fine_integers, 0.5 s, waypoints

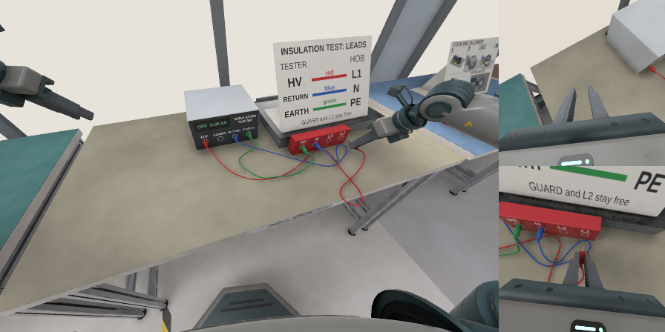R 573 -450 58, 49 12 -87, 22 -97 -1, 13. L 623 435 203, 55 -11 -83, -19 -98 0, 30. Base. Camera 133 -9 454, 68 -7 -73, -10 -99 0
57288,-45002,5788,-29553,-3302,-7892,1259,62262,43487,20314,29386,-2895,8967,2955,0,0,0

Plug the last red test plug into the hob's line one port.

59134,-44691,4806,-29626,-3224,-7994,0,62230,43526,20320,29346,-2833,8981,2955,-7,-1,-2
